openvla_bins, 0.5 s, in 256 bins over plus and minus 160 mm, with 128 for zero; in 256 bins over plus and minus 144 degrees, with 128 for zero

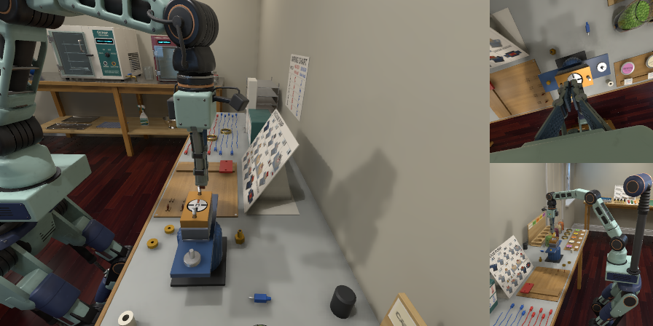R -94 28 488, -4 88 47, 1 47 -88, 3. Base. Camera 514, 3 -88 -47

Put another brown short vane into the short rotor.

128 153 137 128 127 128 0 128 128 128
